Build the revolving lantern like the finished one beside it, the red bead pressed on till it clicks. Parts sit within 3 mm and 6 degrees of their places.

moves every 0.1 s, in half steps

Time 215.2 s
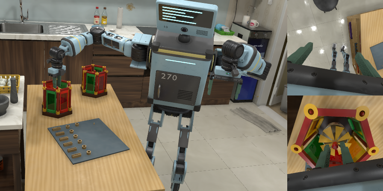C524 R390715732500600500548500588026e444641783 L606646592500600500401500516110e659624638

R502444500
R506430500
R514422501e513490515
R534426500
R554438501500500500534
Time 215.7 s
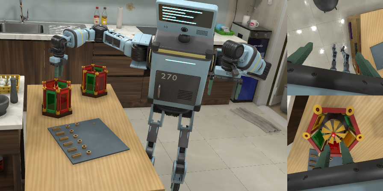C524 R393698732500600500548500588026e447637787 L606646592500600500401500516110e659624638

R570456503
R580470504
R578478504e536494534
R568482503e529498527
R550488500e521498519
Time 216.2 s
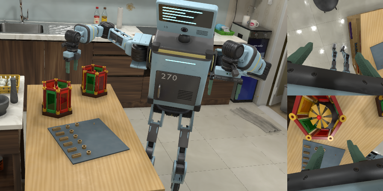C524 R414688733499600500548500588060e457634796 L606646592500600500401500516110e659625638

R530492501
R514498501
R504500500
hold
hold
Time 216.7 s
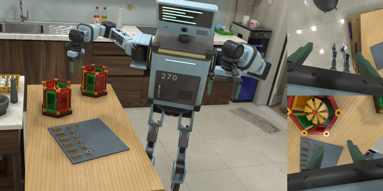C524 R418686733499600500548500588060e458634798 L606646592500600500401500516110e659624638

hold
hold
hold
hold
hold
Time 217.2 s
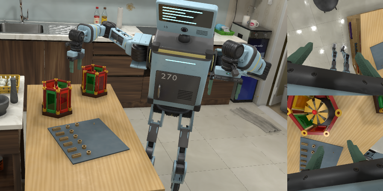C524 R418687733499600500548500588060e458634798 L606646592500600500401500516110e659624638

hold
hold
hold
hold
hold
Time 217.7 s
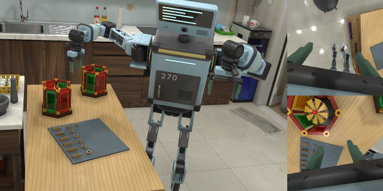C524 R418687733499600500548500588060e458634798 L606646592500600500401500516110e659624638

done
